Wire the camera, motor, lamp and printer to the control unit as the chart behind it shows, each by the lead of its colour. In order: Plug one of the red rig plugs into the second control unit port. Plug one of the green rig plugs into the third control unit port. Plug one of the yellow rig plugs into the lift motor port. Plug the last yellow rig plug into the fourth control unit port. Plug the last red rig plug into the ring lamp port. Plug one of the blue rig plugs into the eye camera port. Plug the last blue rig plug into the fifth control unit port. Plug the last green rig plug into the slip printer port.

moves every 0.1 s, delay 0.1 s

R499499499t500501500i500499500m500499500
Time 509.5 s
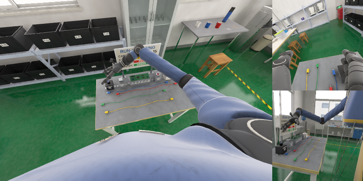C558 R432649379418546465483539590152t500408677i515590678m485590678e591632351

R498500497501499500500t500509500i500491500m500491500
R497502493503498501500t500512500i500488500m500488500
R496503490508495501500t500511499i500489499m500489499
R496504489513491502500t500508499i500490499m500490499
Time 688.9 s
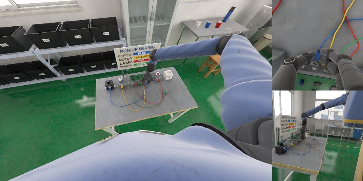C558 R528705405492600500410493458012t500481677i515516678m485515677e621568365

R498499503t500505498
R498498503
R498498503
hold
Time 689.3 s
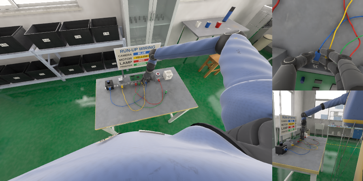C558 R527705407493600501409494460012t500481676i515516678m485515677e620568366

hold
Rt500507498i500495498m500496499
R498498502t500511496i500492497m500493498
R498498505t500512496i500491497m500492497
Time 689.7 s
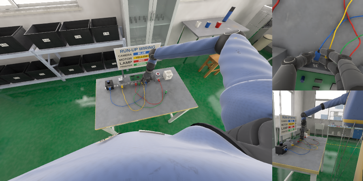C558 R527705407493600501409494460012t500481676i515516678m485515678e619568366

R498499506
R498499507
R498498509
R497499510
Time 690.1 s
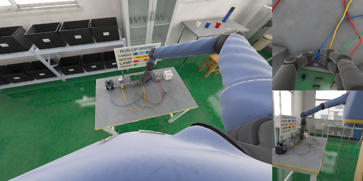C558 R527705409493600500409493460011t500482676i515516678m485515678e618568367

R497499510
R499499499500500500500
R499499499501500500500
hold
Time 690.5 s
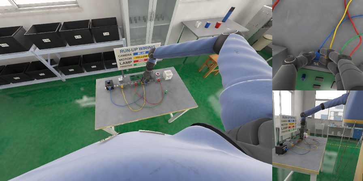C558 R526705410493600500409493460011t500482676i515516678m485515678e618568367

hold
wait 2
R499498499
hold
hold
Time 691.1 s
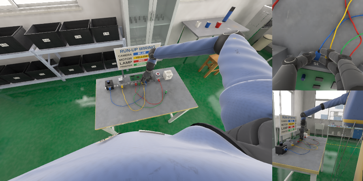C558 R527705409493600501409494460011t500482676i515516678m485515678e619568367

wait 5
Rm500491497
Rt500509496i500492497m500493498
Rt500504498i500497498m500498499
Rt500498500i500503500m500503500
Rt500497500i500504500m500505500
Rt500497500i500504500m500505500
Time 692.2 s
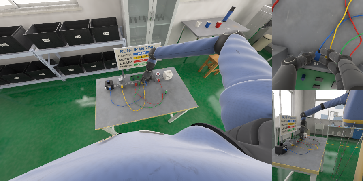C558 R527705409493600501409494460014t500480676i515517678m485516677e619568366

Ri500503500m500505501
Ri500501500m500505501
Rm500506502
R498499498
Rm500507502
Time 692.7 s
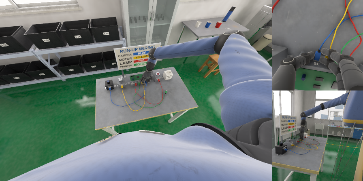C558 R527704409493600501409494460018t500478676i515520678m485517677e619568367

R499496496
R499491494t500499500i500501500m500509502
R500485488501501499500t500497500i500503500m500511502
R502479479502502499500m500507501
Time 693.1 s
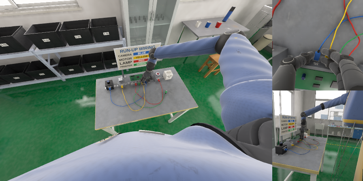C558 R527703408493600501409494460021t500478676i515521678m485522678e620567366

R511480470508506500500m500499500
R522485463515511500500m500496499e541497475
R534492464519516500500e546502469
R542498471519518501500e547508464
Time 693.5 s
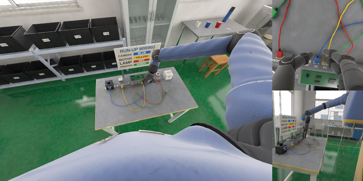C558 R531696398494599511406498466027t500475676i515523678m485527679e632564359

R548503475513519502500e547508461
R552504477505520502500m500499500
R552503480495519502500
R549503483486518503500
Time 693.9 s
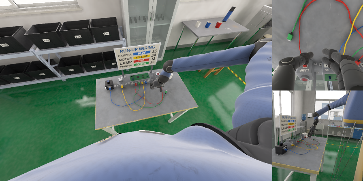C558 R553696385500594534400500498026t500475676i515523678m485524678e651567344

R543504486482516503500e521491478
R537506490481514502500e513492487
R529511495484510501500e507498493
R521517500488507501500e501505498
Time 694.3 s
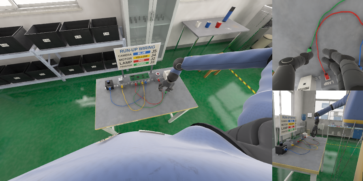C558 R573698379501599512403498523026t500475676i515523678m485524678e661563334

R514519504493504500500e499507501
R507515505
R502510503
R500506502500500500500
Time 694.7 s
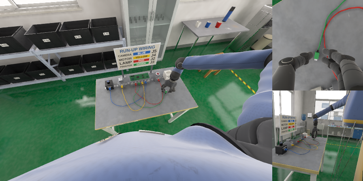C558 R580706379500600500404500529026t500475676i515523678m485524678e661566333

R499502501
R499500500
hold
hold
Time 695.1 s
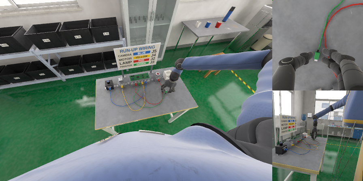C558 R580709380500600500404500529026t500475676i515523678m485524678e660567334

hold
R500501500500499500500
R501504501500497500500
R501507503500495500500
R501509503501494500500
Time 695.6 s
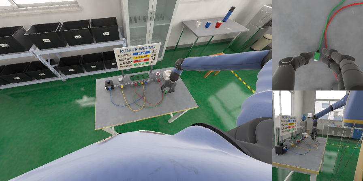C558 R581710381500600500404500527026t500475676i515523678m485524678e660568334

R501508502
R501507502
R500504502500500500500
R500502501
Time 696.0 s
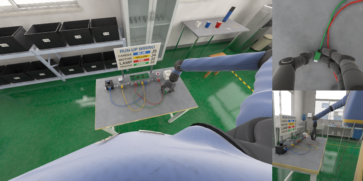C558 R581714383500600500402500522026t500475676i515523678m485524678e659570335

hold
Rt500503500i500496500m500496500
Rt500504500i500495500m500495500
hold
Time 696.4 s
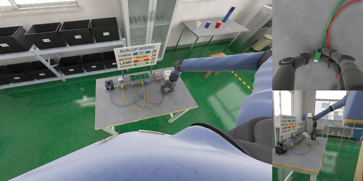C558 R582714383500600500402500522025t500476676i515523678m485523678e659570336

Rt500504500i500495500m500495500
Rt500504500i500495500m500495500
Rt500504500i500495500
Rt500499500i500501500m500495500
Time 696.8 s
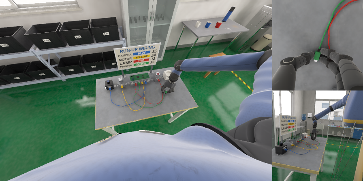C558 R582714383500600500402500522016t500479676i515518678m485517678e659570336

Rt500499500m500495500
Rt500503499i500497499m500499499
Rt500508497i500493498m500497498
Rt500513496i500490497m500494497
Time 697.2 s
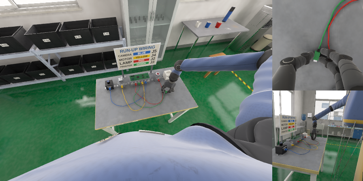C558 R582714383500600500402500522016t500478677i515518678m485514678e659570336

Rt500513496m500493497
Ri500492497
hold
hold
R498497499t500509497i500493498
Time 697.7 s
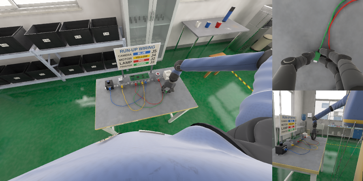C558 R582715383500600500402500522011t500481676i515515677m485514677e659570335

R498491499t500508497i500494498m500494498
R499481499502498500500t500506498i500495498m500496498e505490496
R501473500504496499500t500504499i500496499m500497499e509484493
R505470504508491498500
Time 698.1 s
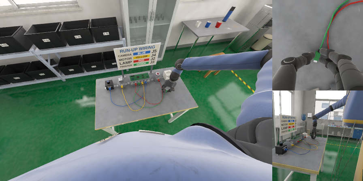C558 R582709383500600502402500520012t500481676i515515678m485515677e660567334

R509472511512485496500
R518481522512480494500
R524490532509477493500t500505498m500496499
R528495537501476496500t500506498i500495498
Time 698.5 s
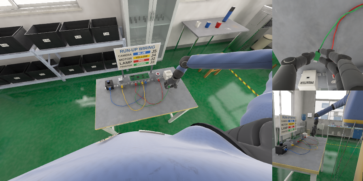C558 R588700392504598518400505495012t500481676i515515678m485515678e665562329

R526498536493477499500m500495499e496492506
R521501531489480502500e490492514
R514503527488484505500
R507507524490489505500
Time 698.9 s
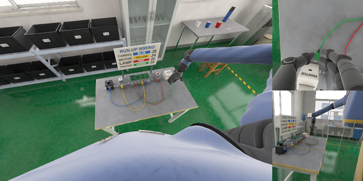C558 R599700406499600508408502462012t500481676i515515678m485514678e664558331

R500511521493493504500
R497509518497496502500
R496504515t500504499i500496499m500497499
R496500510
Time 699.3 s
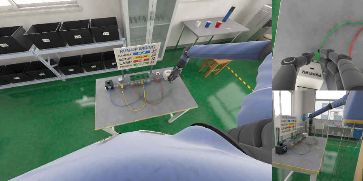C558 R600704414493600498412493453012t500481676i515515678m485514678e656560339

R497499506
R498499504
R499499503
R499498502
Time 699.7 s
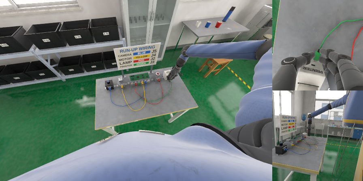C558 R599705419493600499412493453012t500480676i515515678m485514678e654561342

hold
hold
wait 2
R499498499500501499500t500508497i500494498m500495498
R498498501500502499500m500494498
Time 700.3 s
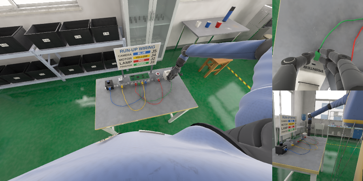C558 R599705419493600499412493453012t500480676i515515678m485514678e653561342

R497498502500503498500t500508497i500493498
R497498501501504498500
R497497502501503498500
R498498503
